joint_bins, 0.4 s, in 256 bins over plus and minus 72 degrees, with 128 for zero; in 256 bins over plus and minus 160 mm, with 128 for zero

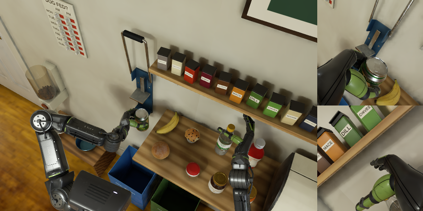R joints 76 58 -35 103 56 -44 101, 579 -249 1375, 58 81 -6, 80 -54 26, 96, tips 15 -12 123, 21 106 124, 4 106 125, -13 107 122, -28 104 102. L joints 138 44 -111 131 56 -82 169, 493 134 1222, 74 -48 -48, -55 -84 0, 58, tips 15 -11 124, 21 -83 126, 4 -85 125, -13 -84 122, -27 -80 109. Torso joints 410. Camera -53 -260 2226, 52 29 -80, 51 -86 2

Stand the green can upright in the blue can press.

128 128 128 128 128 128 128 255 128 128 128 128 128 128 128 128 128 128 128 128 128 128 128 105 153 126 132 100 135 118 116 128 128 128 128 128 128 128 128 128 128 128 128 128 128 128 128
